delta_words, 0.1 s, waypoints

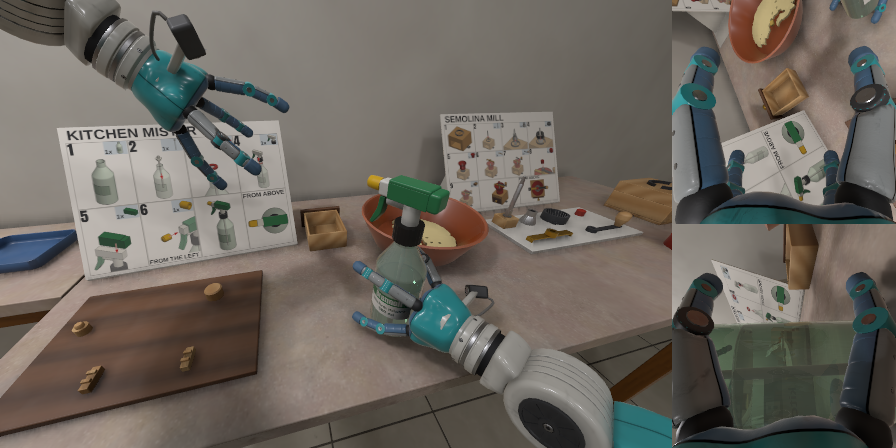R 75 262 262, -62 6 79, -53 70 -47, 126, tips 0 -71 123, 71 0 123, 0 71 123, -71 0 123. L -125 70 334, 64 70 33, 34 13 -93, 126, tips 0 73 123, 73 0 123, 0 -73 123, -73 0 123. Base. Head 12 31. Camera 329, 0 52 86, 100 0 0

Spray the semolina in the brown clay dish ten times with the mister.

R right 0 tipaway 0 close 1t500500500i500500500m500500500r501500500 L right 0 tipaway 0t500500500i500500500m500500500r500500500 B499500500 E500500
